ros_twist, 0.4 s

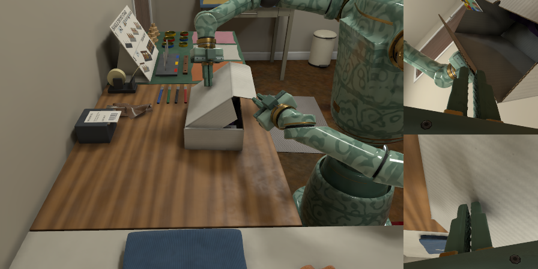R 625 -32 163, -4 50 -86, -94 -32 -14, 4. L 475 149 193, 35 -93 -12, 76 35 -54, 8. Base. Camera 646 996 648, 0 -82 -57, -100 0 0

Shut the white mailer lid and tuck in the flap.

right_twist: {linear: {x: -0.009, y: -0.001, z: -0.012}, angular: {x: 0.00, y: 0.00, z: 0.00}}
right_gripper: {position: 0.007}
left_twist: {linear: {x: -0.028, y: -0.058, z: -0.005}, angular: {x: 0.37, y: -0.38, z: 0.20}}
left_gripper: {position: 0.009}
cmd_vel: {linear: {x: 0.000, y: 0.000}, angular: {z: 0.000}}
